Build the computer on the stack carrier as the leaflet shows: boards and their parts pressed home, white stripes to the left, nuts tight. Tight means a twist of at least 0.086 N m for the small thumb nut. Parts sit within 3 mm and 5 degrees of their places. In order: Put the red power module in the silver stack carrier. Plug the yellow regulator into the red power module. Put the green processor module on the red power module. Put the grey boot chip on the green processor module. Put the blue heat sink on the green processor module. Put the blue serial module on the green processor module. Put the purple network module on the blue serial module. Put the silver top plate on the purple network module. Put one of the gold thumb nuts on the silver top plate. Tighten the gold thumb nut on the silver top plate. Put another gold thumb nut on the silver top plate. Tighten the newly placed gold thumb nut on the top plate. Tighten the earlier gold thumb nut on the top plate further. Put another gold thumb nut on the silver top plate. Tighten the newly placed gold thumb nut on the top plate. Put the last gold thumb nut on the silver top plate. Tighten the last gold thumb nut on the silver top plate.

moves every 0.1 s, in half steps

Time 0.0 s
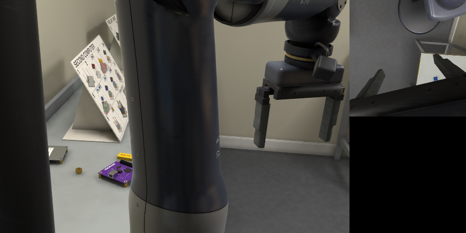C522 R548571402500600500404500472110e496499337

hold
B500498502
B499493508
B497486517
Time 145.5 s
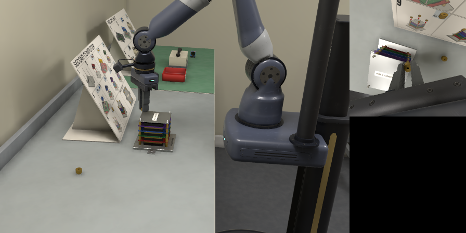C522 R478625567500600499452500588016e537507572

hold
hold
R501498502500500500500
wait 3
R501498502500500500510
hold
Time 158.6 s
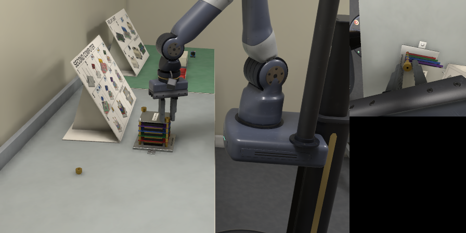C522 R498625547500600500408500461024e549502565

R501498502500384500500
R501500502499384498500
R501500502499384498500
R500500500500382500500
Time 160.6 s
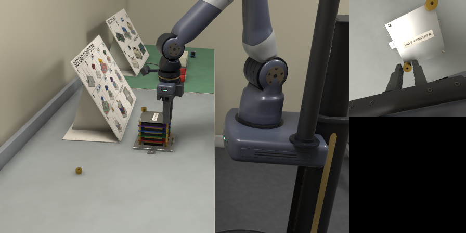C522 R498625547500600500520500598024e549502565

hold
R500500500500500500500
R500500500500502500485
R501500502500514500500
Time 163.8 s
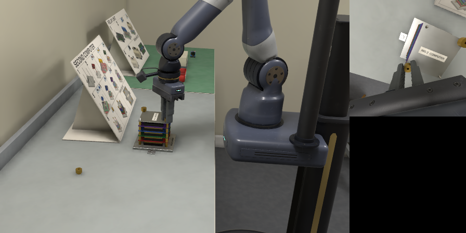C522 R497625546500600500446500584016e549502565

hold
R501498502500500500500
hold
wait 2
R501498504500484500510
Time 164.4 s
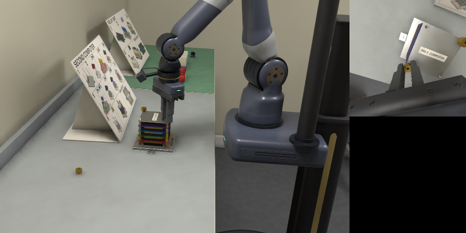C522 R497625546500600500446500584016e549502565

R501498504502464499508
R502498506502430499500
R501500502500400500500
R501500502498388501500
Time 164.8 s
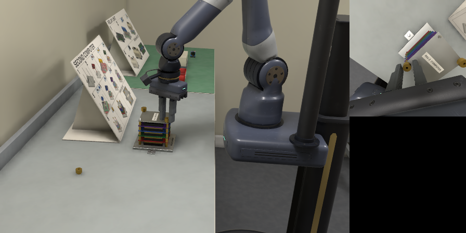C522 R498625547500600500412500547024e549502565

R501498502500384500500
R501498502500382500500
R500500500500382500500
R501500502500384500500
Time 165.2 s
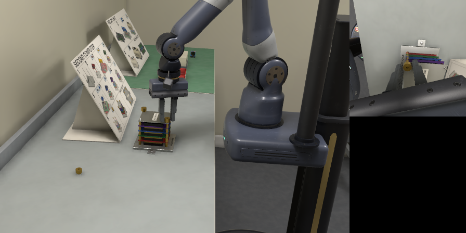C522 R498625547500600500408500461024e549502565

R501498502500382500500
R501498502500382500500
R501500502500382500500
R501500502500384500500
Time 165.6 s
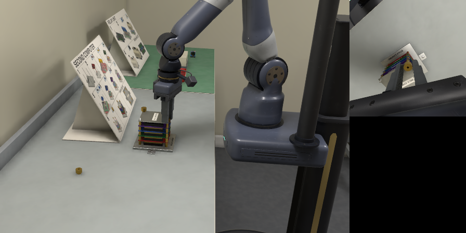C522 R498625547500600500473500404024e549502565

R501500502500384500500
R500498500500382500500
R500498500500384500500
R501500502500382500500
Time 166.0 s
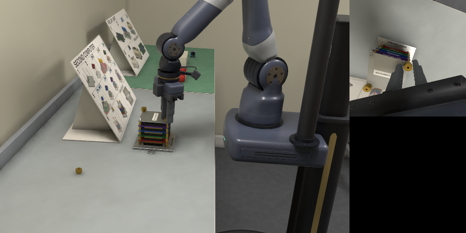C522 R498625547500600500557500418024e549502565

R501500502500380500500
R501500502500382500500
R501498502500384500500
R501498502500384500500
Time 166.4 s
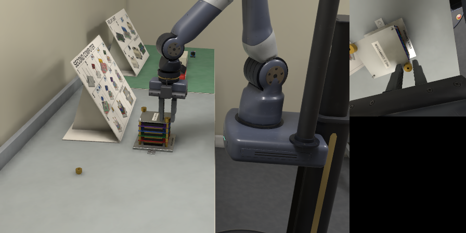C522 R498625547500600500600500494024e549502565

R498500501500380500500
R500500503500382500500
R501500502500382500500
R501498502500384500500
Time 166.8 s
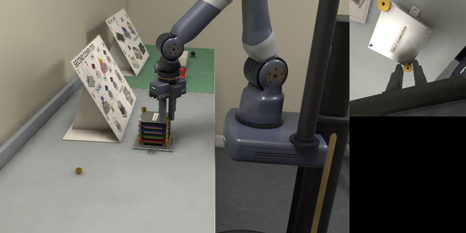C522 R498625547500600500567500574024e549502565

R501498502500390500500
R501500502498430501500
R501500502498478501500
hold
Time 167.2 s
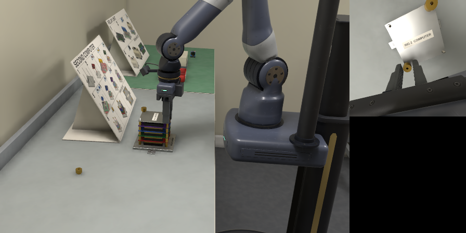C522 R498625547500600500520500598024e549502565

R500498500500500500500
R500500500500502500485
R501500502500514500500
R501500502500532500500
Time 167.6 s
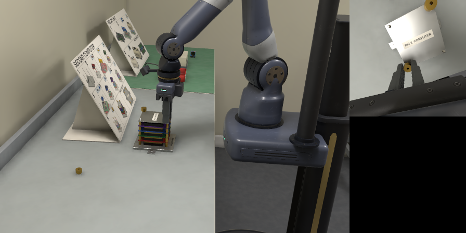C522 R497625547500600500524500597016e549502565

R503498503500568500500
R501498502500600500500
R501498502500616500500
R501498502500618500500
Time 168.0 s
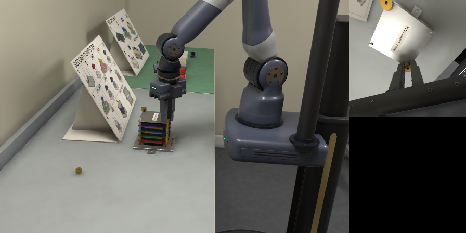C522 R498625547500600500579500561016e549502565

R501498502500618500500
R500498500499620498500
R500498500499618498500
R500498500500616500500
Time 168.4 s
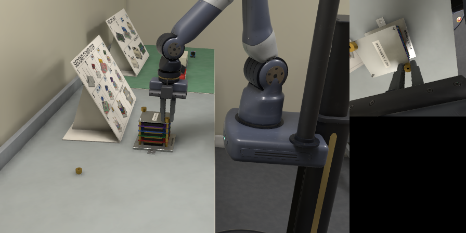C522 R498625547500600500597500476016e549502565

R498498501500618500500
R498498501500620500500
R498498501500620500500
R498498501500618500500
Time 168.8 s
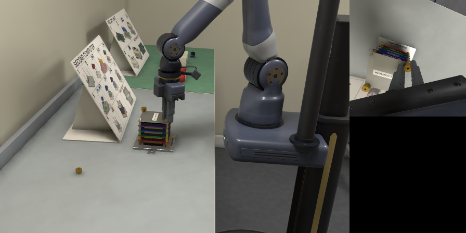C522 R498625547500600500541500409016e549502565

R497498503500616500500
R497498503500618500500
R497498503500616500500
R497498503500620500500
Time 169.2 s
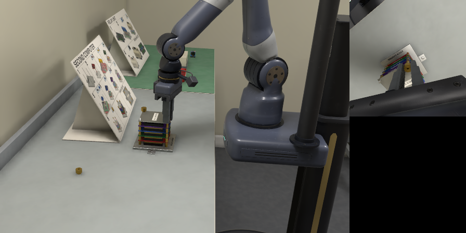C522 R498625546500600500455500411016e549502565

R498498504500618500500
R498498504500618500500
R498498504500618500500
R498498504500616500500
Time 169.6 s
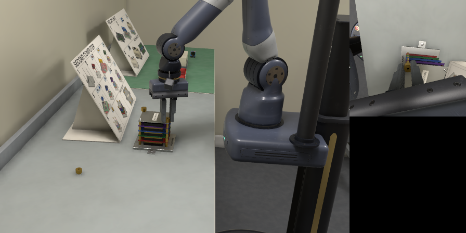C522 R498625546500600500402500480016e549502565

R499498506500616500500
R499498506500618500500
R499498506500616500500
R501498504500612500500
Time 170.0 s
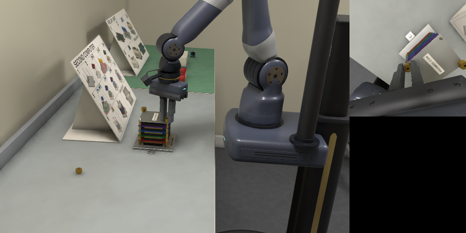C522 R498625546500600500423500563016e549502565

R501498504500568500500
R501498504500524500500
hold
hold
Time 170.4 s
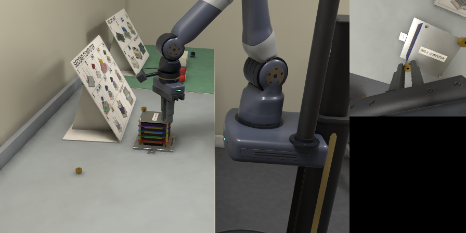C522 R498625546499600500446500584016e549502565

R501500502500500500500
hold
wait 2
R501498504500486500510
R501498504500466500508
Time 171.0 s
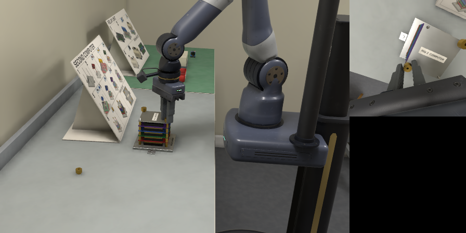C522 R498625547500600500439500580024e549502565

R503498503500432500500
R501498502500400500500
R501498502500386500500
R501500502500382500500
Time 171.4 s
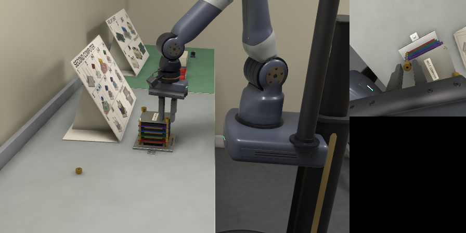C522 R498625547500600500401500517024e549502565

R501500502500380500500
R500500500500382500500
R500498500500384500500
R501498502500384500500
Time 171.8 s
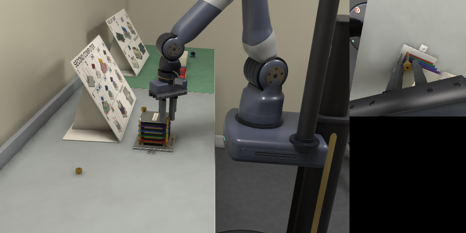C522 R498625547500600500425500434024e549502565

R501500502500384500500
R501500502500382500500
R501500502500382500500
R501498502500382500500
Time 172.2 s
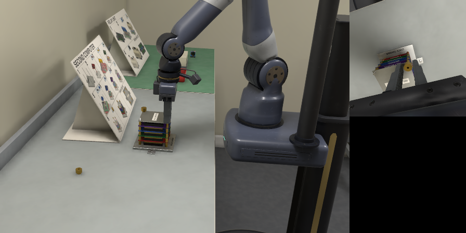C522 R498625547500600500505500400024e549502565

R500498503500380500500
R498500501500382500500
R500500500500382500500
R501500502500384500500
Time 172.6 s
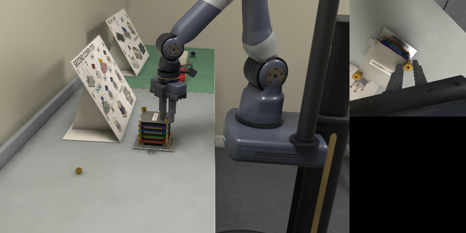C522 R498625547500600500581500442024e549502565

R501498502500384500500
R501498502500382500500
R501500502500384500500
R501500502500382500500
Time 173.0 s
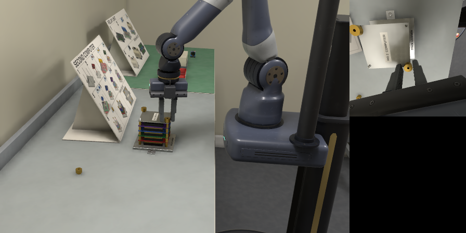C522 R498625547500600500596500527024e549502565

R501500502500380500500
R501498502500382500500
R501498502498382501500
R500500500498390501500
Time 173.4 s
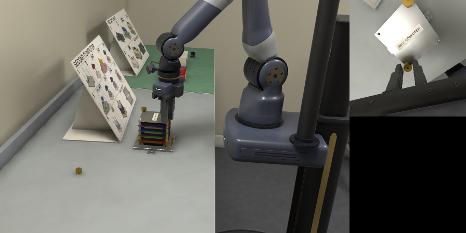C522 R498625547500600500540500592024e549502565

R501500502500430500500
hold
hold
hold
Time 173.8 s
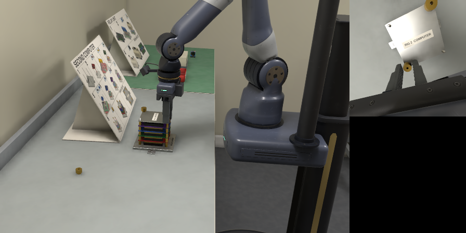C522 R498625547500600500521500598024e549502565

R500500500500514500485
R500500500500532500500
R501498502500568500500
R501498502500600500500
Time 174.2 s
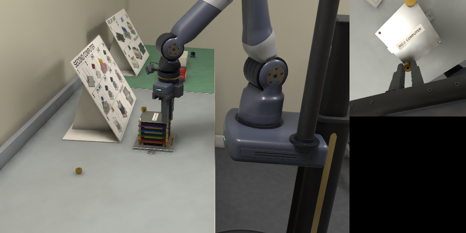C522 R498625547500600500556500583016e549502565

R501498502500614500500
R501498502500616500500
R501498502500620500500
R501498502500616500500
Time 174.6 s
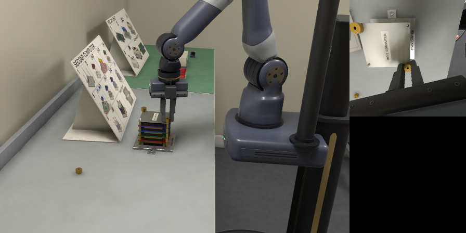C522 R498625547500600500598500519016e549502565

R500498503500616500500
R498498501500616500500
R498498501500616500500
R498498501500616500500
